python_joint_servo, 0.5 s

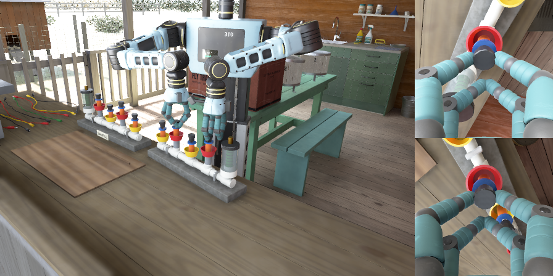R joints 73 29 -79 104 -103 96 128, 432 -64 1056, 0 0 -100, -57 82 0, 18, tips 18 -16 130, 19 18 130, -19 5 130, -19 -3 130. L joints 102 26 -112 90 -79 73 -121, 499 97 1057, 0 0 -100, -100 2 0, 18, tips 20 17 130, 19 -17 130, -19 -2 129, -19 7 129. Torso joints 833. Base. Camera 1413 355 1465, -88 -27 -40, -31 95 3
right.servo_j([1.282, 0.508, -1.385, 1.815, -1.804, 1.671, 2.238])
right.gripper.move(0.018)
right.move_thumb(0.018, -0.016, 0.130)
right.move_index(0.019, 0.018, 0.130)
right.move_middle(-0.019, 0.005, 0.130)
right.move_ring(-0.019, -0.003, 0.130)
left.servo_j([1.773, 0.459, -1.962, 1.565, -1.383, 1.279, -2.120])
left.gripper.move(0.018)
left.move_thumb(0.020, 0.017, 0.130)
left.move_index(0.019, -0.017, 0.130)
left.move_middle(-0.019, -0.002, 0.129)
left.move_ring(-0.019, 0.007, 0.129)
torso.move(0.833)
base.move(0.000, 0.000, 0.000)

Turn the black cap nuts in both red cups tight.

right.servo_j([1.270, 0.514, -1.368, 1.810, -1.810, 1.679, 2.430])
right.gripper.move(0.003)
right.move_thumb(0.019, 0.014, 0.112)
right.move_index(0.017, -0.025, 0.098)
right.move_middle(-0.019, -0.034, 0.094)
right.move_ring(-0.019, 0.037, 0.092)
left.servo_j([1.772, 0.459, -1.961, 1.561, -1.382, 1.280, -2.131])
left.gripper.move(0.003)
left.move_thumb(0.018, -0.014, 0.112)
left.move_index(0.019, 0.026, 0.098)
left.move_middle(-0.019, 0.034, 0.095)
left.move_ring(-0.019, -0.031, 0.097)
